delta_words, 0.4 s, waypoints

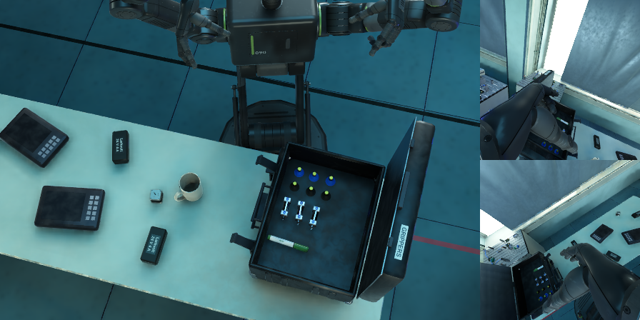R -148 1281 885, 63 64 -44, -76 41 -51, 96, tips 15 -12 123, 21 106 124, 4 106 125, -13 107 122, -28 104 102. L 246 1279 909, -75 58 -33, -36 8 93, 80, tips 15 12 123, 17 -106 124, 4 -60 108, -12 -61 113, -26 -76 109. Camera 2073, -5 91 41, 100 5 0

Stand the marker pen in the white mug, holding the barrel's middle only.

R right 0 tipaway 0 L right 0 tipaway 0 close 8t500500500i498500500m502517467r503522458l504538453
